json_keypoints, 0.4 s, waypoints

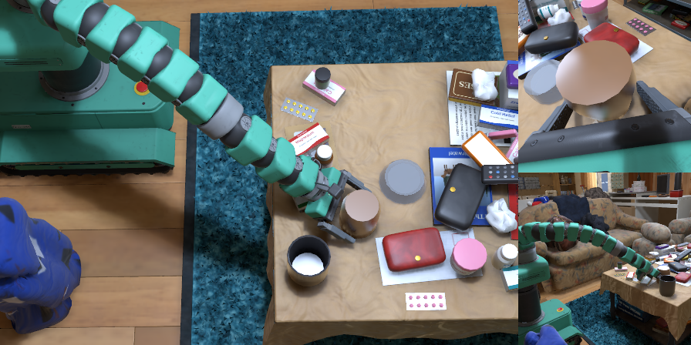R 738 -519 29, 73 -28 -62, -36 -93 0, 110. Camera 564 -1080 1633, -3 38 -92, 100 -1 -3
{"arm": {"points": [649.8, -484.5, 103.4, 761.0, -458.1, 29.0, 714.0, -579.0, 29.0]}}

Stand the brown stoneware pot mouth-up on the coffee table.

{"arm": {"points": [649.7, -485.3, 103.8, 749.6, -488.6, 29.6, 725.8, -549.9, 29.5]}}
